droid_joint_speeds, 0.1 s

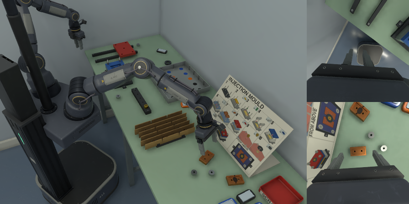R joints 47 51 -57 49 36 58 10, 255 -821 95, -3 -29 -96, -100 9 1, 92. L joints 7 21 4 102 -25 58 11, 442 269 157, 0 -1 -100, 0 -100 1, 30. Torso joints 503. Base. Camera -502 -1065 1058, 59 44 -67, 60 -80 0

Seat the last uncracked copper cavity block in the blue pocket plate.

[0.03, 0.04, 0.03, 0.01, 0.02, -0.06, -0.02, 0.17, 0.00, 0.00, 0.00, 0.00, 0.00, 0.00, 0.00, 0.73, 0.000, 0.000, 0.000, 0.00]
